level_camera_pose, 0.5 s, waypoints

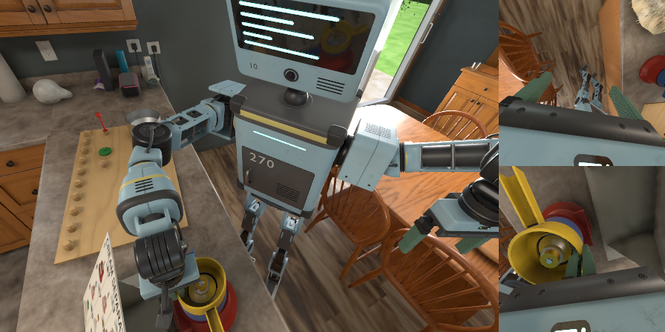R -133 608 191, 0 100 0, -92 0 -39, 5. L 391 409 223, 0 100 0, -100 0 -1, 110. Base. Camera 797, 4 69 72, 100 -6 0
R467652298500600500408500461005 L598602306500600500400500499110 B500500500

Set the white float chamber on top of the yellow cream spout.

R467651298500600500408500461015
